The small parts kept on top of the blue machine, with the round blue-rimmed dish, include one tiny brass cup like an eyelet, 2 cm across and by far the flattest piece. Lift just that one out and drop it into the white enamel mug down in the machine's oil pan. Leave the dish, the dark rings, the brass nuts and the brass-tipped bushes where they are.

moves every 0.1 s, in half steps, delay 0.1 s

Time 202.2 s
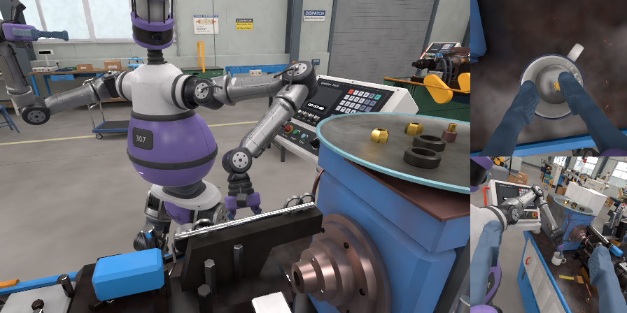C523 R358495477598507481481497402100e292563520 L505619388513588454404500472027e546527460

L488416540500500500540
L489434534502500501532
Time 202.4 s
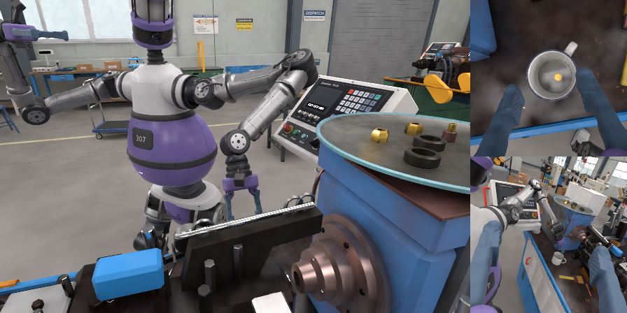C523 R358495477598507481481497402100e292563520 L504608393513588454404500472067e547519466

L493458523
L497482510
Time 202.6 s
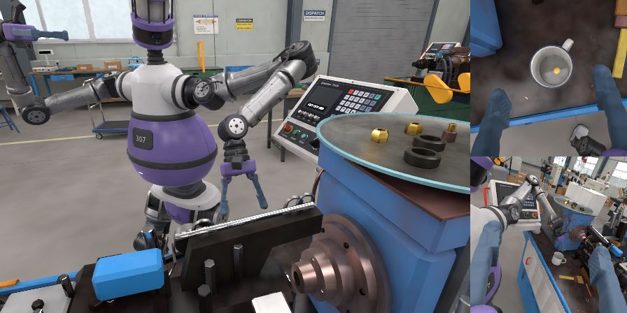C523 R358495477598507481481497402100e292563520 L502601397513588454404500472099e546514471

L499496502500500500500
hold
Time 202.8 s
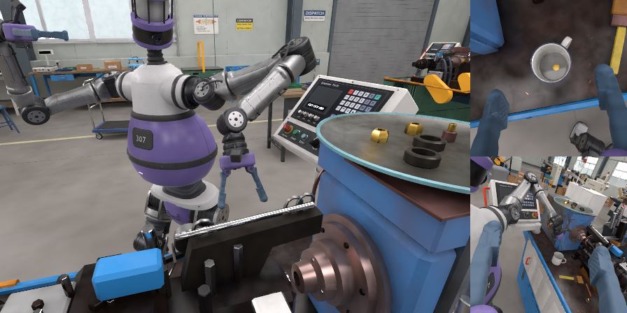C523 R358495477598507481481497402100e292563520 L502598398513588454404500472099e546513472

hold
hold
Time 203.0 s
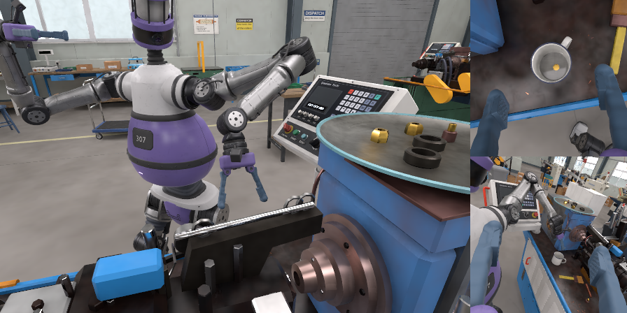C523 R358495477598507481481497402100e292563520 L502598398513588454404500472099e546513472

hold
hold
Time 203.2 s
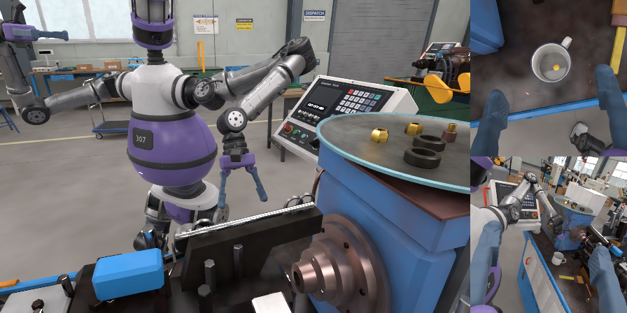C523 R358495477598507481481497402100e292563520 L502598398513588454404500472099e546513472

hold
hold
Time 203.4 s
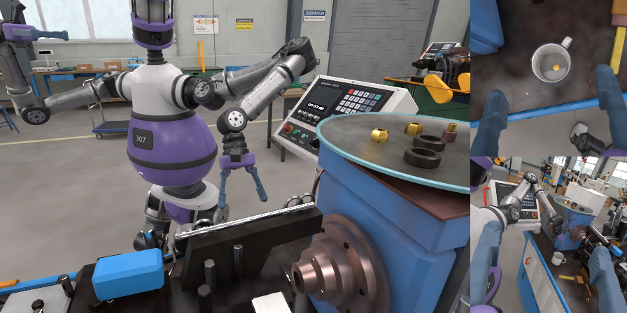C523 R358495477598507481481497402100e292563520 L502598398513588454404500472099e546513472

hold
